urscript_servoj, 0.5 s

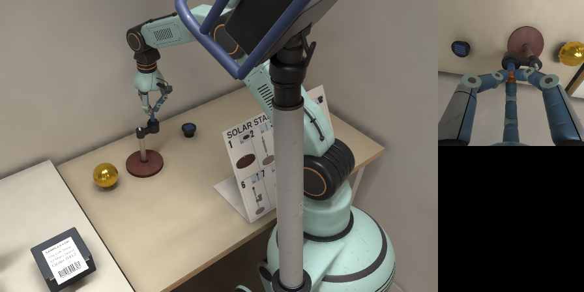R joints -3 29 77 0 64 -57, 557 32 217, 0 1 -100, 50 86 1, 9, tips 0 -12 145, 12 7 146, -10 6 146. Torso joints 220. Base. Camera -309 697 1020, 49 -56 -67, -75 -66 2
servoj([-0.0545, 0.5146, 1.3439, -0.0028, 1.1096, -0.9873])
rq_move(239)
set_thumb([0.000, -0.012, 0.145])
set_index([0.012, 0.007, 0.146])
set_middle([-0.010, 0.006, 0.146])
set_torso([0.220])
set_base([0.000, 0.000, 0.0000])

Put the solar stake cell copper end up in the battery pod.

servoj([-0.0535, 0.5274, 1.3575, -0.0027, 1.0828, -0.9882])
rq_move(255)
set_thumb([0.000, -0.003, 0.141])
set_index([-0.002, 0.000, 0.139])
set_middle([0.003, 0.000, 0.139])
